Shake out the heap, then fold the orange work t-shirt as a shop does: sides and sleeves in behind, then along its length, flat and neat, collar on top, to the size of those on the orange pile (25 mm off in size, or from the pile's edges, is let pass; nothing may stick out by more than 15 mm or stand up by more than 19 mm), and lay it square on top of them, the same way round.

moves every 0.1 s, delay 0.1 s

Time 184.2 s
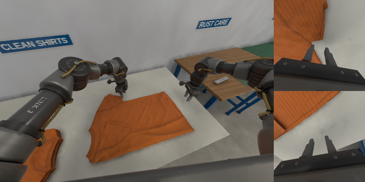C548 R595651369501600496497504600038e618554322 L470652378502600507532493594036e439558325 E494548

R471503518501495500500 L477503505498496497503
R471503518501496500500 L477503505498496497500
R471503517501496500500 L477503505498496497500
R471503517501496500500 L477502505497496497500
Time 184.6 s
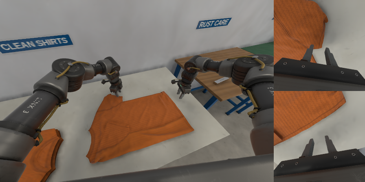C548 R583653376501600497491503600038e606556328 L461653380506600504527494596039e434560325 E494548

R472503517501495500500 L477502505497496497500
R471502518501495500500 L477502506498496497500
R471502518501496501500 L477503505498497497500
R470502518501496501500 L477503505498497497500
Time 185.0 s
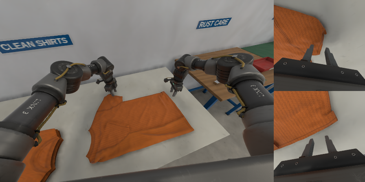C548 R571654383500600498484502599038e593558334 L451654383511599501521497598039e431562324 E494548

R471503517501496500500 L477503505498496497500
R474503516501495500500 L479501505498496497500
R478502514501496500500 L482501504498497498500
R483501511501497500500 L487502503499498499500
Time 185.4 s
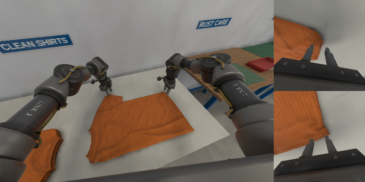C548 R561655390500600499478501598038e579560337 L443655385515599499516499599039e432566324 E494548

R488501507 L492501502499498499500
R494501503 L495500501
L498500501
hold
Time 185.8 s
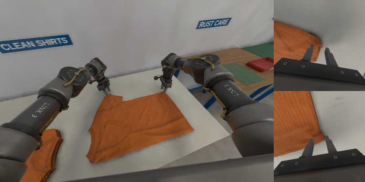C548 R557655392500600500477501597038e574561337 L440655385516599498515500599039e433568324 E494548

hold
hold
hold
R500500501
hold
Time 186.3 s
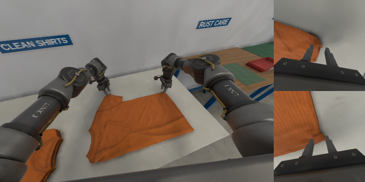C548 R557655392500600500477500597038e574561337 L440655385516599498515500599039e433568324 E494548

hold
hold
R502501501 L500500499
R503502502 L500502498
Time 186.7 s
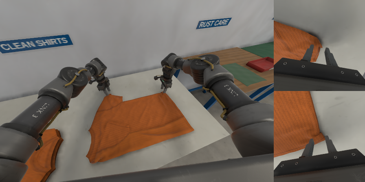C548 R558655392500600500477500597038e573562337 L440655385516599498515500599039e433568324 E494548

R503503504 L500504497
R503505505501499500500 L500506496
R503507505 L500507496
R504508504 L500508497
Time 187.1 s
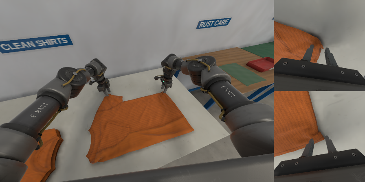C548 R559657394500600500476500597038e571564337 L440657384516599498515500599039e431568324 E494548

R503509502 L501509498501501500500
R501509501 L501509499
R500509500 L500508499500500500500
R499508500 L500506500
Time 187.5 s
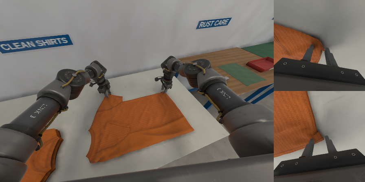C548 R560661395500600500476500597038e568567337 L440661383515599498515499599039e432571323 E494548

R500507500 L500505500
R500505500 L500504500
hold
R500500500 L500501500
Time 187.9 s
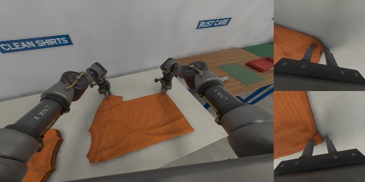C548 R560663394500600500476500597038e567569337 L441663383515599498515499599039e433572323 E494548

hold
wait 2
R500500500
R500501500 L500501500
R500502500 L500502500
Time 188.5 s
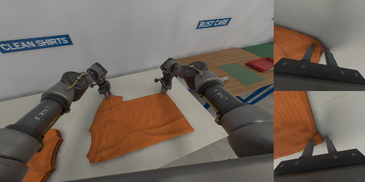C548 R560663395500600500476500597038e567569337 L440663384515599498515499599039e433573323 E494548

R500503500 L500503500
L500503500
R500503499 L501503500
R500503499500500500492 L501503500500500500490
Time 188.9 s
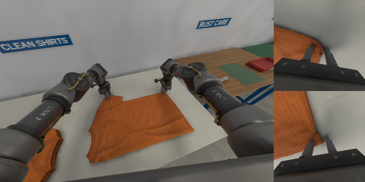C548 R560664395500600501476500597038e566570337 L440664384515599498515499599038e434574323 E494548

hold
hold
L501503500
hold
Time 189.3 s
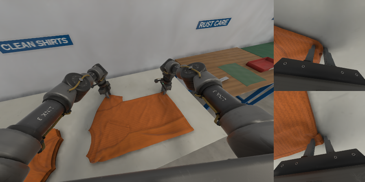C548 R560664395500600500476500597030e566570337 L441664384515599498515499599029e434574323 E494548

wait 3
L501504500
R499503501
L501503500
hold
hold
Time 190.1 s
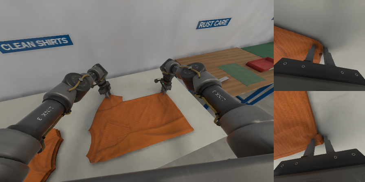C548 R560664395500600500476500597030e566571337 L441664384515599498515499599028e434574323 E494548

hold
L501504500
hold
hold
L501503500
hold
hold
L501504500
hold
hold
hold
L501503500
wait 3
L501504501
hold
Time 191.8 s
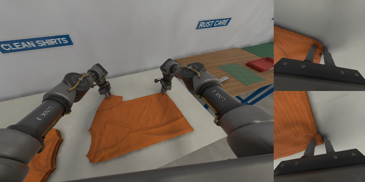C548 R560664395500600500476500597030e566571337 L441664384515599498515499599029e434574323 E494548

hold
R500504501 L500503500
hold
R500503501500500500497 L500504500
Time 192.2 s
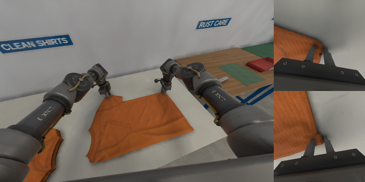C548 R560664395500600500476500597030e566571337 L441664384515599498515499599028e434574323 E494548

R500503501500500500496
hold
R500503501500500500493 L501504500500500500490
hold
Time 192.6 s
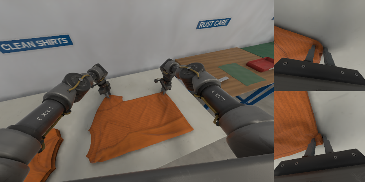C548 R560664395500600500476500597020e565571337 L441664384515599498515499599023e434574323 E494548

hold
R500504500 L500503501
R500504500500500500490 L500503501500500499491
L500504501
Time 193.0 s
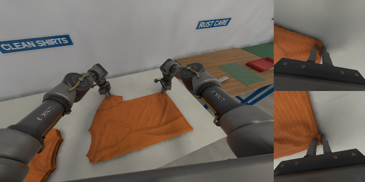C548 R560664395500600500476500597010e565571337 L441664384515599498515499599009e434574323 E494548

R500503501
hold
R501503501500500500495 L501504501500501500495
R501504501500500500495 L501504500500501500495
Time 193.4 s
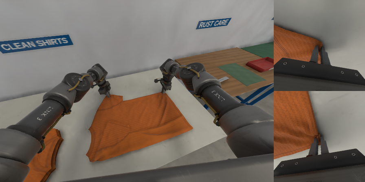C548 R559664395500600500476500597003e565571337 L441664384516599498515499599004e434574323 E494548

L500503500
R500503500
hold
L501504500
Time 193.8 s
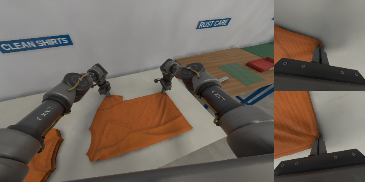C548 R559664395500600500476500597003e565571337 L441664384516599498515499599004e434574323 E494548

hold
L500503500500500500490
hold
R501504501
L501504500
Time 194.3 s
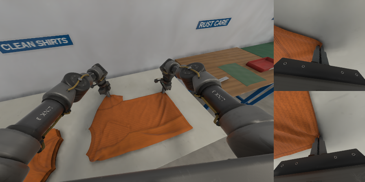C548 R560664395500600500476500597003e565571337 L441664384516599498515499599003e434574323 E494548

R501503500
hold
L501503500
hold
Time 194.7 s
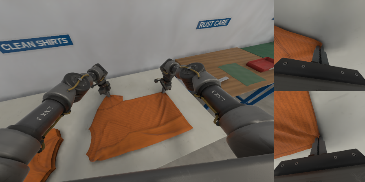C548 R560664395500600500476500597003e565571337 L441664384515599498515499599003e434574323 E494548

R500504500
hold
R501503500
hold
L500504500
hold
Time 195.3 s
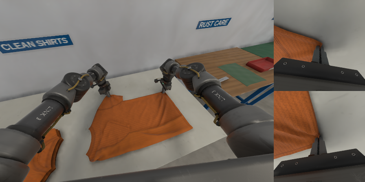C548 R560664395500600500476500597003e565571337 L441664384516599498515499599003e434574323 E494548

hold
hold
R500504500 L501503500
hold
hold
R501503500
L501504500
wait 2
L500503500
hold
R500504500
L501504500
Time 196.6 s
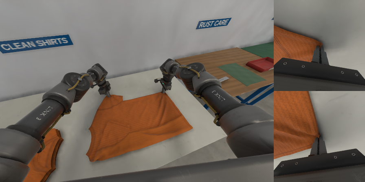C548 R560664395500600500476500597003e565571337 L441664384516599498515499599003e434574323 E494548

R501503500
hold
L500503500
hold
R500504500
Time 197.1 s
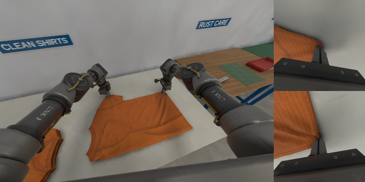C548 R560664395500600500476500597003e565571337 L441664384516599498515499599003e434574323 E494548

hold
R501503500
L501504501
hold
L501503500
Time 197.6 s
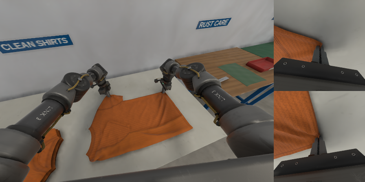C548 R560664395500600500476500597003e565571337 L441664384516599498515499599003e434574323 E494548

hold
hold
R500504500
L500504500
R500503500
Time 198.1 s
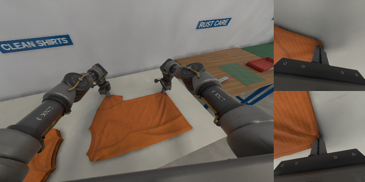C548 R560664395500600500476500597003e565571337 L441664384516599499515499599003e434574323 E494548

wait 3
L501503500
R501504500
hold
hold
R501501500 L500500500500499500500
R501499500500500501500 L500495499500498500500
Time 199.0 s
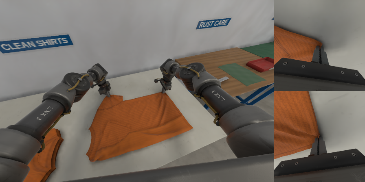C548 R560664395500600500476500597003e566571337 L441664384515599499515499599003e434574323 E494548

R502495500501501501500 L500487497501498500500
R503490499 L500480495501497501500
R504487498502500501500 L501474493501497501500
R503487497502500501500 L502473491501496501500
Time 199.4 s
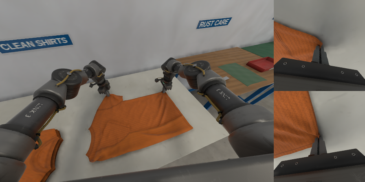C548 R560662394500600501477499597003e572566337 L441658382515599500511498599003e423566323 E494548

R504487498502500501500 L502472491501496501500
R503489497 L502474489501496500500
R504490496502500501500 L502475487502496500500
R503491494 L503476485502496501500
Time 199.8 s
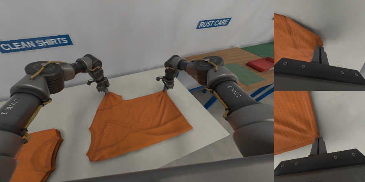C548 R562657393498600504477496597003e581561336 L441647378513599503506496600003e409558321 E494548

R504491493502500501500 L504475482502496501500
R504492492502500501500 L506476480501496501500
R505492492 L506477480501496501500e482482494
R504493492502500501500 L506479479501496501500e484479494
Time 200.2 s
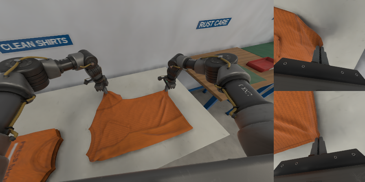C548 R563653390497600507477493597003e590558335 L444637371511599507500493600003e401551319 E494548

R504494491 L506482477502496501500e484482493
R505494490502500501500 L506484477502495501500e488485494
R504495489502500501500 L507487477502495501500e492483495
R504494490503500501500 L507489477501495501500e494486496
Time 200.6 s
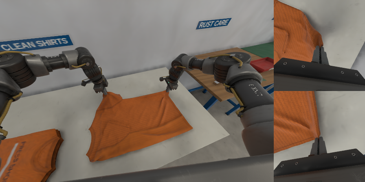C548 R565652387496599509477490597003e598556332 L446630362509599511494490599003e395545316 E494548

R505495489503500501500 L507491475501495502500e497486497
R505495488502500501500 L508492474502495502500e498484497
R505496486502500501500 L508493472502494502500e501485498
R505496486503500501500 L508494472502494502500e502488499
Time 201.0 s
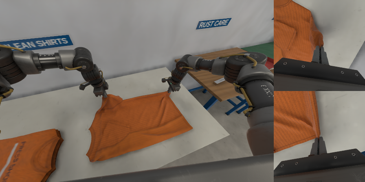C548 R567649382495599513477486596003e606554329 L449626352506599514487487598003e394538315 E494548

R506497485503500501500 L508495472502494502500e507488501
R506497486503500501500 L509496472501495502500e511485502
R505499487502500501500 L509498473501495502500e510486502
R504500487502500501500 L508501473502495501500
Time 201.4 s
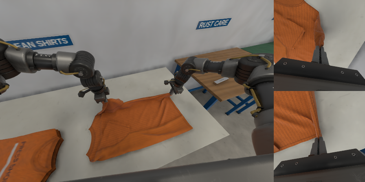C548 R569648376494598517477482596003e614554325 L452625340502599517480484597003e398533315 E494548

R504501487502500501500 L508504474502496501500
R504502487503500501500 L509506473501497501500e516496506
R504504487 L509509473501497501500e521490506
R505505487502500501500 L509511474502496500500
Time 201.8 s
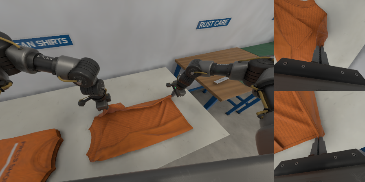C548 R571649371493598521478478595003e619554321 L456627329499598520475481595003e404531317 E494548

R505506487502500501500 L509514474502496500500
R504505487503500501500 L508514475502496500500
R503506488503500501500 L507515476502497501500
R503506488 L507516477502497501500
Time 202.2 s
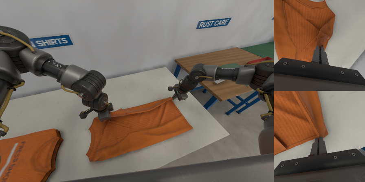C548 R573651366491597524478475594003e624556317 L459632319498597523469478593003e414534321 E494548

R504506489502500501500 L507516478502497500500e532506508
R504506489502500501500 L507516479502497500500e536502507
R503506490502500501500 L507516480502498500500e536506506
R503507490502500500500 L507519480501498500500e537516504
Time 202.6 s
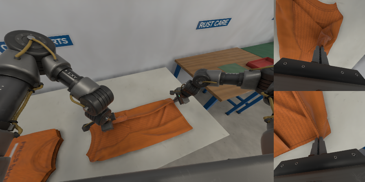C548 R574654361490596527478472593003e628558314 L462639310496597525466475591003e428538324 E494548

R502507491502500500500 L506521481502498500500
R502509491502500501500 L505522482502498500500
R503509491502500501500 L505522483502498500500
R503509491502500501500 L506523484502498500500
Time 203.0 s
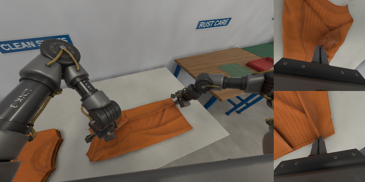C548 R575657357489595530479469593003e631561311 L465647302496596527464473589003e442547324 E494548

R502508492 L505522486502498500500
R502508494502500500500 L504520488502498499500
R501506496 L503516492
R500504497 L502511494501499500500
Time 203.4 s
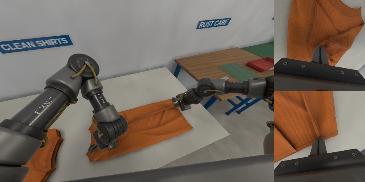C548 R576660355489594532479466592003e632563309 L467656297496595530461471587003e452558323 E494548

R500502498 L500506496
hold
L500500500
hold
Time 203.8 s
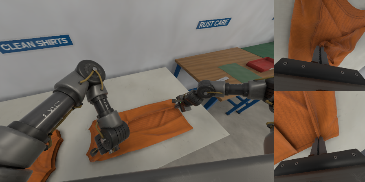C548 R576661354489594532479466592003e632563309 L467658296495595530461470587003e454559323 E494548

hold
L497500500500504501500
R500501500 L494501501500507502500
L494501501500509503500
R499501500501500500506 L495501500500509503510
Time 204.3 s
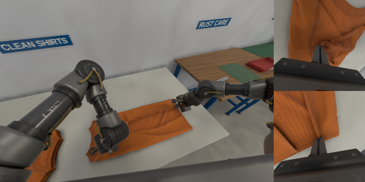C548 R576661354489594532479466592003e632563309 L466658296496595531467470589003e452560323 E494548

L497501499500507502506
R501500499500500500512 L499500499500505501507
R501500498 L501500499500503501500
R501500498500500500507 L501500499500502501514
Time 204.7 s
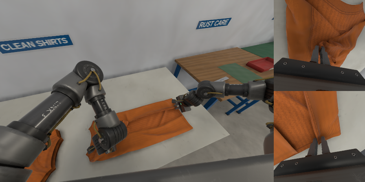C548 R576661354489594532479466592015e633564308 L465659296496595531477469592013e452561323 E494548

R500499497 L501500498500502501500
R501499496500500500507 L501499497500503501507
R501499496 L501499496500503501500
R502499495500500500508 L502499495500503501507
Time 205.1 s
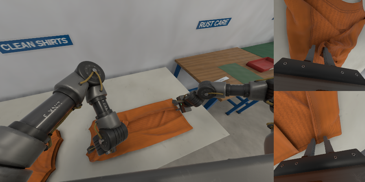C548 R577661353489594533479466592029e633563308 L465659295496595531480469593029e454561323 E494548

R502499495 L502499494500503501500
R502499495 L502499494
R501499496 L502499496500501500500
L501500499500501500500
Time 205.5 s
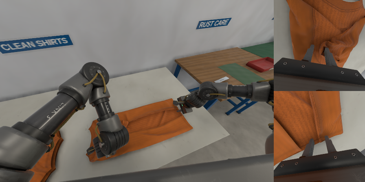C548 R578661351489594533479466591037e635563306 L466658293496595531484469594036e459561322 E494548

hold
hold
hold
R500500500
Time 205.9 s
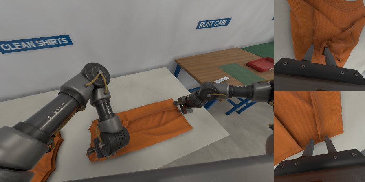C548 R578661350489594533479466591037e635563306 L466658293496595531484469594036e458561322 E494548

L500499500
R499496500e500497500 L500496500e501494500
R499489500e500490500 L499489500e501488500
R500482500e500483500 L500482499e501481500
R500476499e501477499 L500476499e501476500
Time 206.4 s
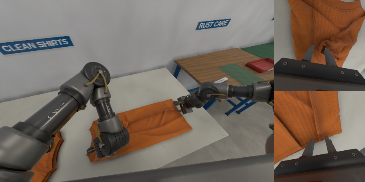C548 R577660350489594533479466591037e635563306 L466658292496595531484469594036e459560321 E494548

R500472500e501474499 L500472499e501472500
R500473500e500474500 L500473500e500473500
R500475500e500475500 L500475500e500475500
R500476500e500476500 L500477500e500477500
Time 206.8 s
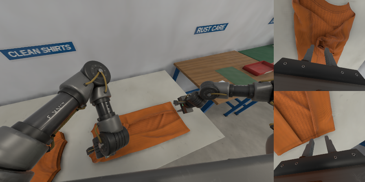C548 R578660351489594533479466591037e635563306 L466657293496595531484469594036e459560322 E494548

R500476500e500476500 L499477500e500477500
R500478499e500478500 L500478500e500478500
R499479499e500479500 L500478500e500478500
R500478500e500478500 L500478500e500478500
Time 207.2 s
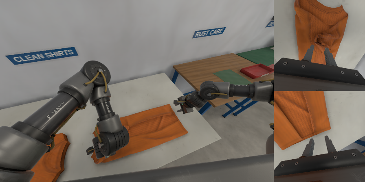C548 R578659350489594533479466591037e635563306 L466657293496595531484469594036e459559322 E494548

R500481500e499479500 L500481500e499481500
R500487500e499484501 L500488499e498488500
hold
L499499500
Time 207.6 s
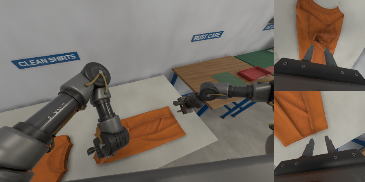C548 R578662351489594533479466591037e635564306 L466659292496595531484469594036e459562322 E494548

hold
hold
hold
B500500501
B500500506
